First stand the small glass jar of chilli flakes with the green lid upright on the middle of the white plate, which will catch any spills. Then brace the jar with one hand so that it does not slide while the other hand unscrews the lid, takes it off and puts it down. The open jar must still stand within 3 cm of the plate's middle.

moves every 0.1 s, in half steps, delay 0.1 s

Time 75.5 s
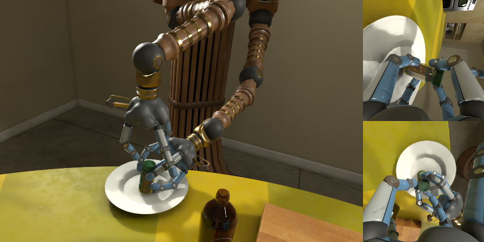C527 R483616422500600500584500554052t500464679i646500657m500536679r354500658e545515502 L484640421426535443526436428047t500532678i531506676m493465677r464500678e589592550

R498498506500532500500e495510496 L492496516506500485500i495489498m509505498r510503496
R500496506500532500500 L493500519505500487500
R498496506498530499500 L494502521503500491500t501496498m506507498r510501496
R498496506500530500500 L498506516
R500496506500530500500 L501508513t501496498m505507498r510499496
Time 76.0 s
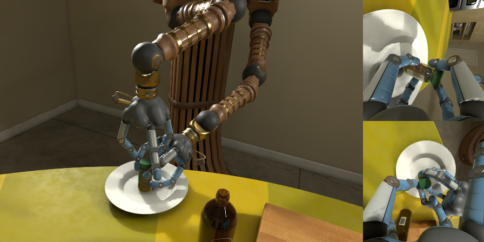C527 R482617423500600500596500527051t500465679i646500657m500535679r354500658e546516502 L483640423430544443520436426047t500532678i533506676m495465677r465500678e591588547

R498496506500530500500e495510496
R498498506500530500500 L502508511503500499500
R499498504500522500500 Lt501496498i494490498m504507498r510498496
hold
Lt501496498m503507497r510497496
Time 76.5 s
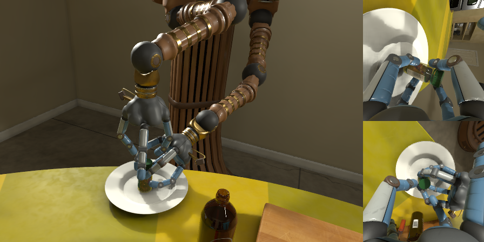C527 R482616423500600500600500502051t500465679i646500657m500535679r354500658e546517502 L483640423430544444520436426047t500532678i532507676m494465677r465500678e591588547

hold
Lt501497499i495496498m503506498r509496496
L503502510t500498499i498496499m501503499r504499498
L504498508500500500500t500501500i501500500m500500501r500501500
L504496508m500499500r499501500
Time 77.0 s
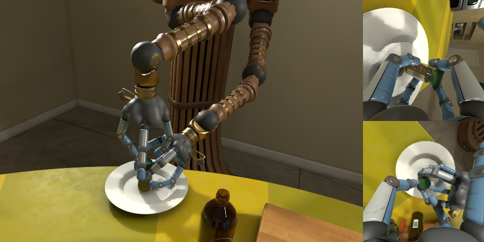C527 R482616423500600500600500503051t500465679i646500657m500535679r354500658e546517502 L483640423430544444520436426048t500533678i532508676m493466676r464499677e591588547

Lt500502500i502499500m501498500r498501500
R500496504 L502494507t500502500i503499500m501497500r498500500
Lt500504500i505499500m501495500r496500500
L504492508497500503500t500512501i514495502m504488502r490500501
L505494508495502507500t500512501i513494502m505489502r490500501
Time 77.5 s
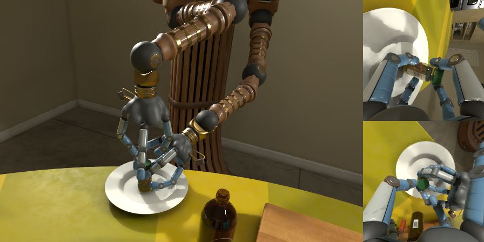C527 R482616423500600500600500503051t500465679i646500657m500535679r354500658e546517502 L482640423430544444520436426056t500537678i537507676m494462677r461500678e591588547

L508496507495502509500
L509496505493502508500t500504500i504497501m503497501
L506496507493502508500
L505496508495500507500m501499500
L506496507498500506500i501499501
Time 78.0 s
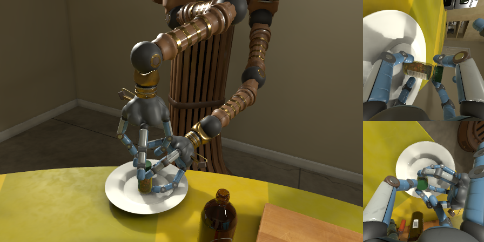C527 R482616423500600500600500503051t500465679i646500657m500535679r354500658e546517502 L483640423426536443523434429077t500548679i548501678m499452679r452500679e592592549

hold
Li502498501
hold
hold
R502500501m500498500 L504498508t500496500i496499500m501503500r504500500
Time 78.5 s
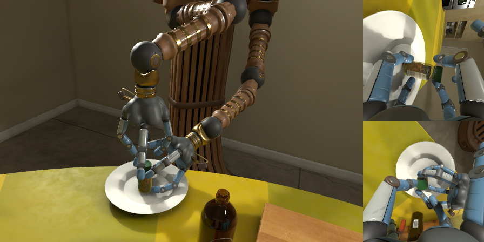C527 R482616423500600500600500503051t500465679i646500657m500535679r354500658e546517502 L483640423426535443524434429078t500548679i548500679m499451679r452500679e591593550

R502504501t500504499i498500501m500494498r501500501 Lt500495500i494500499m501504500r505500500
R501506503t500502500i499500500m500498500r500500499 L501500509i494500499m500504500
R501504503t500503499m500496498r501500500 L501500509t500495500i494500500m500504500r505500500
R503502503t500500501i502500498m500501501r499500499 Lt500495500i496500500m500504500r505500500
R503502503r495500496 L504498508i496500500m500504500r505500500
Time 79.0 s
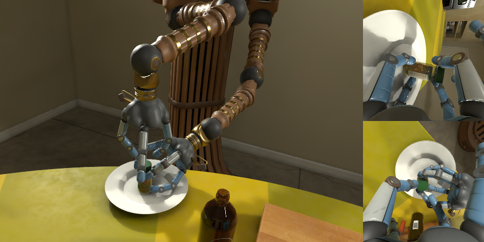C527 R482618423500600500600500503044t500468678i645500658m500531678r358500661e546518502 L483641423426534443524434429067t500542679i541500679m500456679r457500679e590593550

R504502501498498499500i501500500r495500496 L504498508t500495500i495500500m500504500r505500500
R502502501 L504498508t500496500i499500500m500499500r505500500
R499502502 L504498508t500496500i500499500r500500499
R501504503 L504498508t500499499i497499498m501503499r504500498
R502502501 L504500508t500496498i491499497m500508498r509500497
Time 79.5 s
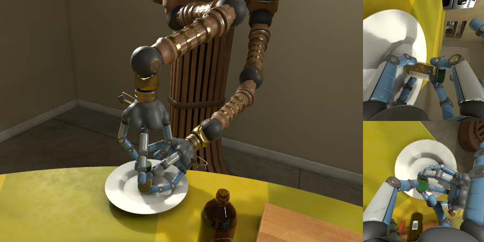C527 R482619423500600500600500504046t500468679i646500657m500533679r355500659e546519501 L483641423425534443524434429061t500537679i538501679m500457679r460500679e589593550

R502502501 Lt500493497i487499496m500513496r514500495
L504498508t500492497r514500495
Lm501510497
hold
Lm502509497r514501495
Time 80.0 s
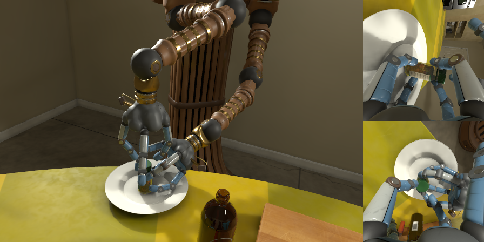C527 R482620423500600500600500504046t500468679i646500658m500533679r355500659e546520501 L483642423425534443524434429057t500537678i536502678m498461678r461500679e589593550

R500498504 Li490497496m503509497
R500510504502498501500e488510493
R499522504
R499524504
R500524504
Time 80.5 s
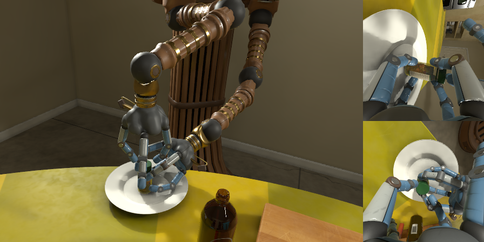C527 R482624423500600501600500505046t500468679i646500658m500533679r355500659e545521501 L483642423425534443524434429056t500537678i536502678m498461678r461500679e589593550

R503518503
R503510503
R501502503 Lr513502495
hold
hold
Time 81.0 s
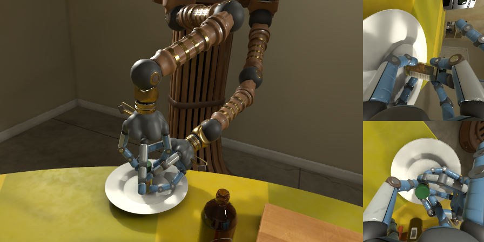C527 R482627423500600501600500505046t500468679i646500658m500533679r355500659e545523500 L483642423425534443524434429056t500537678i536502678m498461678r461500679e589593550

Rt500506500m500494500 Lt500488495i483497493m504516494r520502492
R501498503499500502500 Lt500483492i476497489m504523490r527502488
Rt500506500m500494500 Lt500482492r528503487
Rt500504499m500494499 Li475497488
Rt500507496i499500501m500490495r500501500 Li477495489m506522490
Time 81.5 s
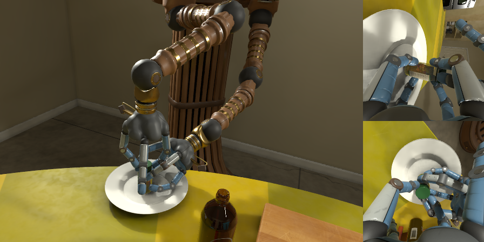C527 R482627423499600500600501505037t500473680i646500658m500529680r355500659e545524500 L483641423425534443524434429054t500536678i535503678m497462678r462499678e589593550

Rt500513492i495500504m500480489r504500503
Rt500519490i491500507m500473484r508500506 Lr527504487
R501496503i492500507r509500507
Rt500518491i492500506r507500505
Ri492500506m499475486r503500502 L504498508498500499500i478493489m507522490r527505487
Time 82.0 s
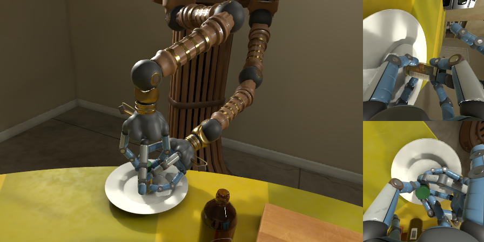C527 R482628423499600500600501505033t500474678i638500664m501527678r368500669e545524500 L483641423425534443524434429054t500535678i534504678m497462678r462499678e589593550

R501496503i492500506 L504500508
R501498503i492500505r499500499
hold
Ri497500502 Lt499483492m509522490r527506487
Ri496500502
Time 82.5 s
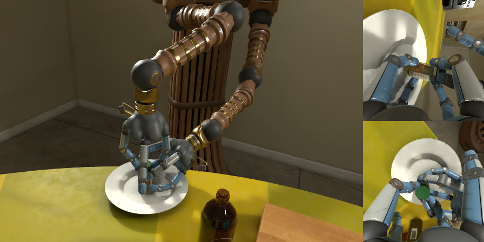C527 R482628423499600500600501505033t500474678i626500672m501527678r375500674e545524500 L483641423425534443524434429054t500535678i534503678m497462678r462499678e588593550

hold
Ri497500501r495500497 Lt499483492i478492490r527507487
R501498503500492500500i497500501
R501498503500480500500i496500502
R501496503500470500500i495500502e489500496
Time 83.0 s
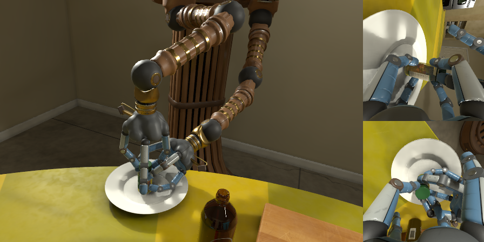C527 R482628423499600500600501509033t500474678i622500674m500527678r373500672e545524500 L483641423425534443524434429054t500536678i534503678m497462678r462500678e588592550

R499496502500466500500t500515492i495500502m501478488 Lt499483493i478491490m510522490r527508488
R499496502498466499500t500513493i496500502m503481490
R502496501498466499500t500514492i497500501m506478488
R502496501500474500500t500516492m509476487 Lt499483492m512522490r528508487
R502496501500486500500t500517491i499500500m511474486
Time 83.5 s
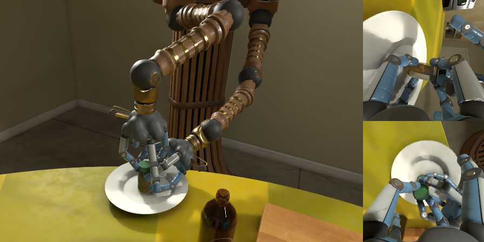C527 R481628423500600500592500539032t500475678i616500677m492527678r371500671e544522500 L483642422426534442525434429054t500536678i534503678m496462678r462501679e588593550

Rm513474485
R504496501
Rt499516491m514474485e491500497 Lt499483492i479491490m514522489r527508486
Lt499483492
Rt499516491m515475485 Lt499484492
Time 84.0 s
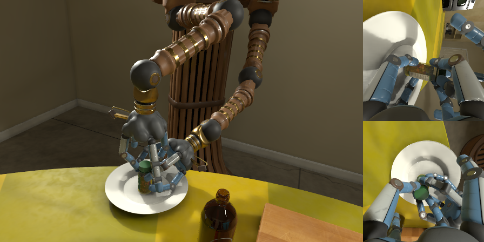C527 R481628423500600500591500541032t500475678i615500677m493526678r371500671e544522500 L483642422426534442525434430054t500535678i534503677m496462678r462501679e588593550

R502496501500490500500 Lt499484492i479490490
R502496501500478500500t498516491m515475485 Lt499484493m515522489
R501496503500468500500t498516492 Lt499484493
R501496503498466499500t499516492m515475486e486490497 Lt499484493m516522489
R502496501498472499500t498516491e479484494 Lt499483493r528508486
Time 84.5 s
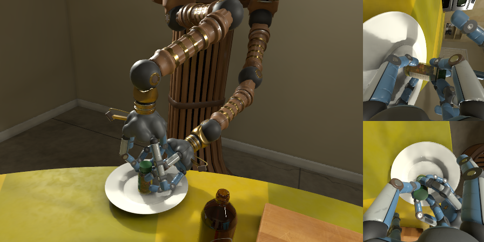C527 R481628423499600501583500555028t500476678i615500677m502524677r371500671e544521500 L483642422426534442525434430054t500536678i534503677m496462678r462501679e588593550

Rt498514492m497484492 Lt498483493i479490491r527508487
Rt500513493m488488494 Lt498483492m516522489
Lt498483492m517522489
Lt498483492
Rt500509494i503500499m496491495r498500499 Lt498485493i482489491m516519491r523508489
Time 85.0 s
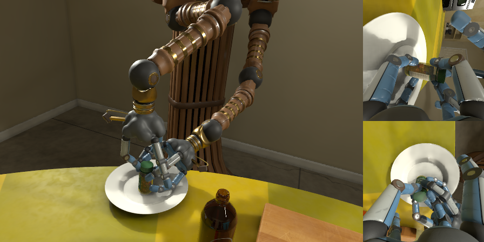C527 R480628423500600500578500562013t500481676i615500677m509513672r371500671e542518500 L484641422426534442525434429054t500537678i534503678m497463678r463502678e589593550

Rt500499499i514500493m496504501r495500496 Lt498486495i484489493m514516493r521508491
Rt500487502i522500487m496518505r486500489 Lt499487495i486489494m514514494r519508492
Rt500484503m496523507r487500490 Lt499488495i487489494m513513494r518507492
Rt500484503i516500489m495524507 Lt499489496i488489495m512512495r517507493
Rt500492501i511500492m491515504r492500494 Lt499489496
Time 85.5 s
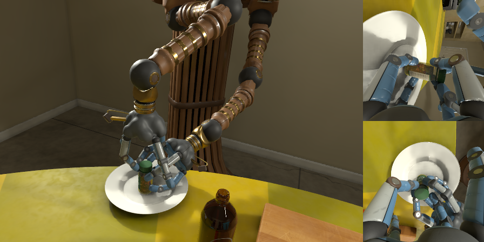C527 R481628423500600500578500563043t500467678i635500666m507530677r363500665e542518500 L483641422425534443524434429055t500537678i535504678m498463678r462501678e589593550

Rt500498500i508500493m493505501 L503500510t499490496m511511495r516507493
Ri505500496m496499500r495500496 Lt499490495i488489495
Rr496500496 Lt499490495
R501496503r497500497 Lt499490496m510510496
R501492503500502500500r498500498 Lt499490496i489489495
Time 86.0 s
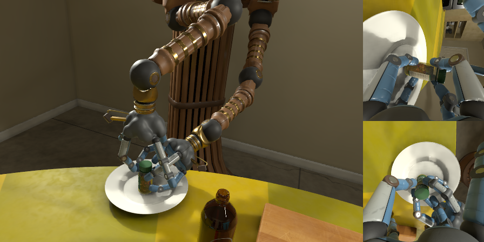C527 R481628423500600500578500562055t500463679i647500657m500538679r357500660e542518500 L483642422425534443524433429055t500537678i535504678m498463678r462501679e589593550

R501484503500506500500r495500496 Lt499490497r515507494
R502468501500514500500 Lt499490496
R504446501500526500500r497500497e499482504
R504426500500534500500e498474506
R504414500500536500500e498474506
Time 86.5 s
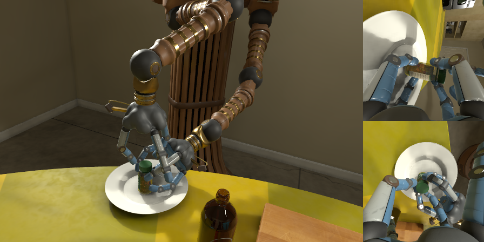C527 R482619423500600500587500550055t500463679i646500657m500537679r354500657e543515501 L483642422425534443524433429055t500537678i535504678m498462678r462501679e589593550

R503430497500550500500e499486504 L503500510
R503466499502572501500e499510497
R502492501502588501500e500526494
R501500503500594500500e501530492
R500500504500594500500
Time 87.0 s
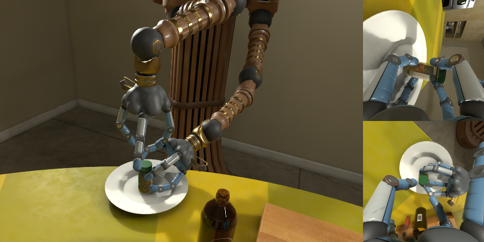C527 R482607422499600500599501487055t500463679i646500657m500537679r354500657e545511503 L483642422425534443524433429055t500537678i535504678m498462678r462501679e589593551

R500498504500594500500e496524492
R501500503500594500500
R499498502498594499500
R501498503500594500500e496522494
R501498503500594500500
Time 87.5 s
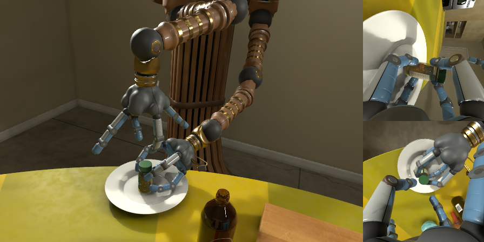C527 R482608422500600500551501414055t500463679i646500657m500537679r354500657e547517502 L483642423425534443524433429055t500537678i535504678m498462678r462501679e589593550

R501498503500592500500e494520493
R503498503500592500500
R501496503498594499500e496518494
R500500504498594499500
R500498504500594500500e495516496
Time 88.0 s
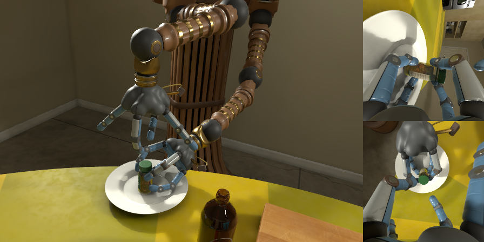C527 R482608422500600500463500407055t500463679i646500657m500537679r354500657e548521502 L483642422425534443524433429055t500537678i535503678m498462678r462501679e589593550

R501498503500592500500
R499496502498592499500
R501498503498594499500e500544494
R501498503500594500500
R501520503500578500500
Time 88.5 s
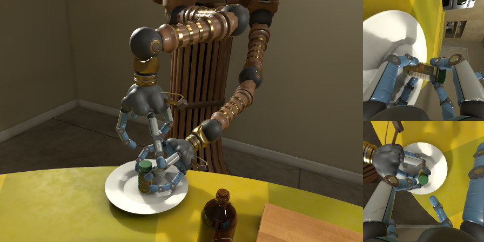C527 R482608422500600500404500472055t500463679i646500657m500537679r354500657e549526502 L483642423425534443524433429055t500537678i535503678m498462678r462501679e589593550

R501552503498554499500e490532492
R500554504500530500500
R500522504
hold
R501496503498500499500
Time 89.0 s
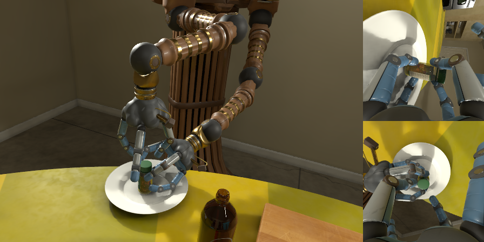C527 R482617422500600500400500507055t500463679i646500657m500537679r354500657e549533501 L483642422425534443524433429055t500537678i535503678m498462678r462501679e589593550

hold
hold
hold
R503512503500494500500t500503500m500496500
R504524501500488500500t500502499m500496498r501500501
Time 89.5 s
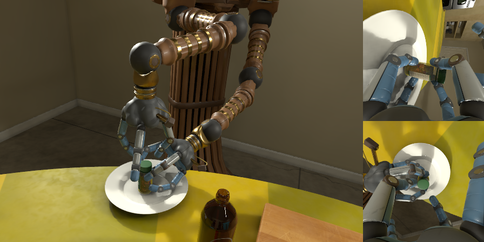C527 R482617422501600500400501507055t500463679i646500657m500537679r354500657e549533501 L483642423425534443524433429055t500537678i535503678m498462678r462501679e589593550

R504530501500486500500t500506498i497500502m500491497r505500504
R501528503500488500500t500501500i499500500m500499500r500500501
R501526503500492500500t500503499i499500501m500495499r501500501
R501522503t500499501i502500498m500502501r497500498
R501516503t500501500i501500500m500498499r499500499
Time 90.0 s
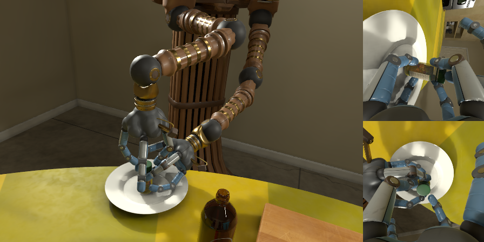C527 R482624422501600500400501497045t500467678i644500659m500532678r356500659e549538501 L483642423425534443524433429055t500537678i535503678m498462678r462501679e589593550

R501510503t500505498i496500503m500493497r505500504
Rt500499500i502500498m500500501r500500499
Rt500503499i500500499m500496499r502500501
Rt500497502i503500497m500505502r496500497
hold
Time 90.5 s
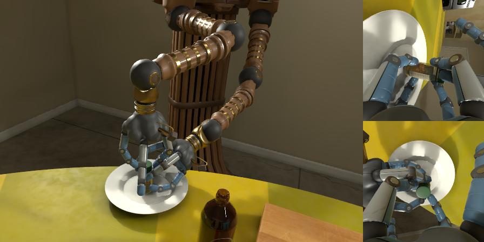C527 R482627422501600500400501497040t500469677i644500659m500529677r357500659e549540501 L483642423425534443524433429055t500537678i535503678m498462678r462501679e589593550

Rt500499501m500503501
Rt500504501
Rm500501500
Rt500505500
Rt500506500
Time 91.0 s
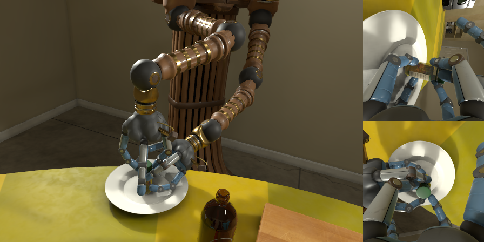C527 R482627422501600500400501497042t500471679i645500658m500533678r354500657e549540501 L483642423425534443524433429055t500537678i535503678m498462678r462501679e589593550

Rt500506499
Rt500503498i500500501m500497499r501500501
Rt500506496i496500503m500490496r503500503
Rt500511493i493500506m500482492r507500506
Rt500514492i492500506m500480490r509500508
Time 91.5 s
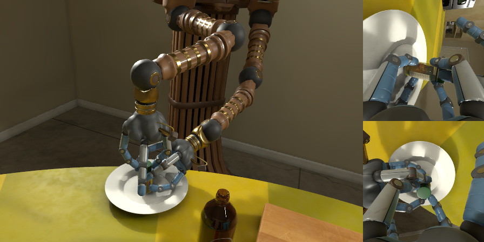C527 R482627422501600500400501497036t500475678i644500659m500530677r355500659e549540501 L483642423425534443524433429055t500537678i535503678m498462678r462501679e589593550

Ri492500506m500482492r508500507
Rt500514493i492500506r508500506
Ri492500505r508500506
Ri492500505r506500504
Ri492500505r506500504
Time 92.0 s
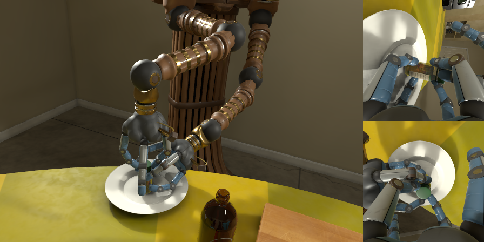C527 R482628422501600500400501497034t500475678i632500668m500529677r367500669e549540501 L483642423425534443524433429055t500537678i535503678m498462678r462501679e589593550

R501496503500496500500i492500505r503500502e491498497
R501496503500470500500i492500504r503500502e491496497
R500496504500450500500i492500504
R500496504500462500500i493500504
Ri495500503m506482491
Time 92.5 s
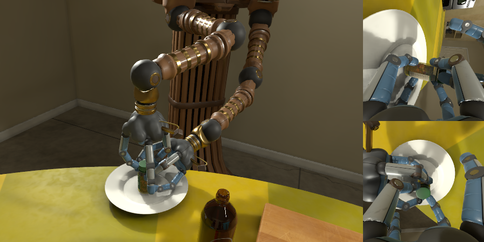C527 R482627422501600500403501474034t500476678i620500674m495529677r373500672e549539501 L483641423426534443524433429055t500536678i535503677m498462678r461500679e589593550

hold
Ri498500501m509482491
R500496504500498500500
R500496504500484500500
R500498504500470500500
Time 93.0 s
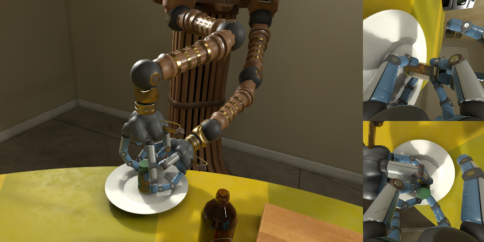C527 R482627422501600500405501469034t500476678i616500677m496529677r373500672e549539501 L483642423426534442524433430055t500536678i534503677m497462678r461500679e589593551

R500498504500464500500e493500497 Lt499491497i490490497r517507493
R499496504500464500500t499514493m510482491
R499496504500478500500 Lt499492497m511512495
hold
hold
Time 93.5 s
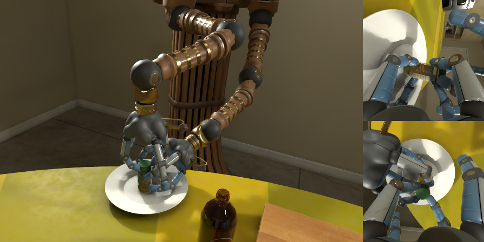C527 R483628421501600500415501447033t500476678i616500677m496529677r373500672e549539501 L483641423426534442524433430055t500535678i534503677m497461678r461500679e589593551

R500496504499470502500
R499496504499442502500t499513493m510482491e493502495
R499496502500430500500
R499496504500428500500t498513493m513482491
R496496505500428500500t499513493m504485492e491502497
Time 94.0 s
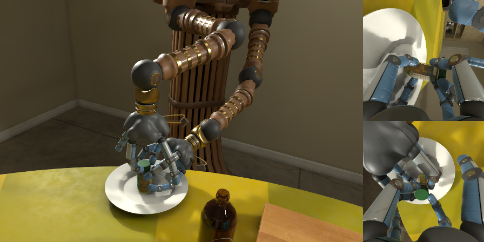C527 R483628421501600500444500417028t500477677i616500677m504525676r373500672e549538501 L483641423426534442524433430054t500535678i534503678m498461678r461500680e588593550

R494496504501434503500t499511494m497491496
R492496504501460503500t499509495m493497499
Rm493496498
Rt500507496m495495497 Lt499492497i491489497r519507491
Rt500509496m496493496
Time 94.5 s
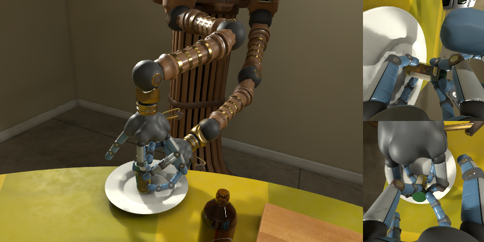C527 R483628421501600501479501402016t500482675i616500677m504517672r373500672e549538501 L482641423426535443523433430054t500536678i534504677m498462678r460500680e587592550

Rt500506497m498495498
R492496505500506500500t500502499m499498500 Lt499492497m510510496
R492496504499514502500t500499499m500501500 Lt499492497
R492496504499520502500t500499500m500502500e489500496 Lt499492497
R492494504500524500500t500499499m499503500
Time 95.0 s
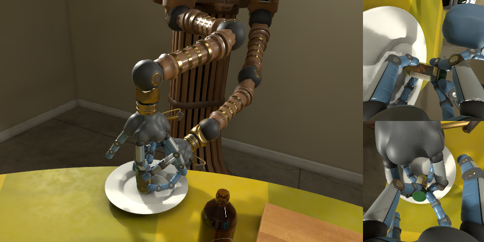C527 R483627421500600501473501404018t500480676i616500677m506517672r373500672e549539501 L482641423426535443523433430054t500536678i534504678m498462678r460499680e588592550

R492488504500530500500t500499499m498503500
R494480504499534502500t500493500i505500497m496508502r497500498 Lt499492496
R497462503499536502500t500488501i516500491m495515505r490500493 Lt499492497
R500442504500538500500t500486502i517500491m494519506r490500493e493474497 Lt499492497i490489496
R503432503500538500500t500491502i517500490m495512505r490500493e493466497
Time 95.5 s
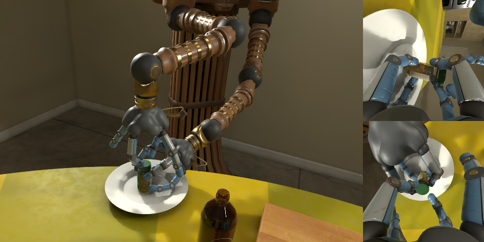C527 R482621422500600500446500416041t500469677i625500672m504529675r368500669e549536501 L483641423425534443524433429054t500536678i534503678m498462678r461500679e588593550

R501426503500538500500t500497501i514500490m497504502r491500493e494468500
R501436503500536500500i512500491r493500494e494476500
R501450503500536500500i509500493
R501466503500536500500r495500496
R501478503500532500500i502500498
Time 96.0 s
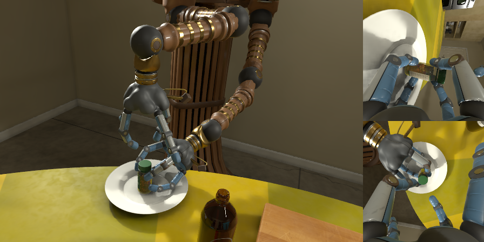C527 R482605422500600500420500440054t500463679i645500659m500537678r359500662e550527502 L483641423425534443524434429055t500536678i534503678m498462678r461500679e589593551

R501488503500520500500r495500496
hold
Ri503500497
hold
Rm500501501
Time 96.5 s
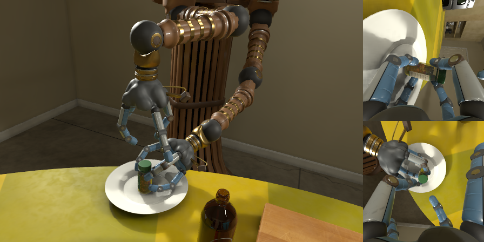C527 R482603422500600500413500450054t500463679i643500660m500536678r355500659e550527502 L483641423425534443524434429055t500536678i534503678m498462678r461500679e589593551

Rt500490504i498500501m500511504r503500502
Rt500468507i487500509m500534507r514500510
Rt500444504i475500515m500557503r526500516
Rt500439496i475500513m500561496r525500513
Ri480500508m500544493r520500508
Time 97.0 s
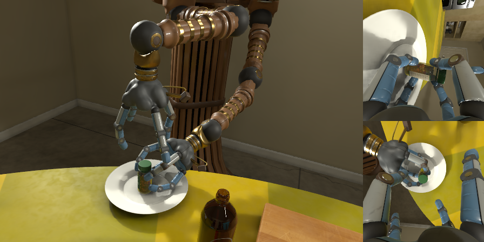C527 R482604422500600500413500450137t500421686i625500674m500577686r376500674e550527502 L483641423425534443524434429055t500536678i534503678m498462678r461500679e589593551

Rt500479494
hold
hold
hold
Rt500499499i501500499m500502499r499500499
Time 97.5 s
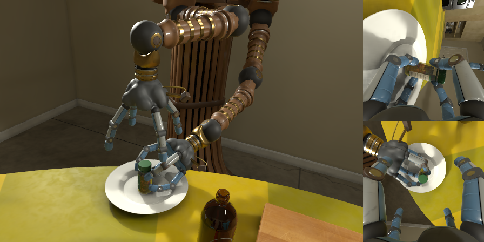C527 R482604422500600500413500450196t500389678i610500678m500610679r390500679e550527502 L483641423425534443524434429055t500536678i534503678m498462678r461500679e589593551

Rt500510504i493500503m500493503r507500503
hold
Rt500510503i493500502m500493502r507500502
Rt500510503i493500502m500493502r507500502
Rt500510503i493500502m500493502r507500502
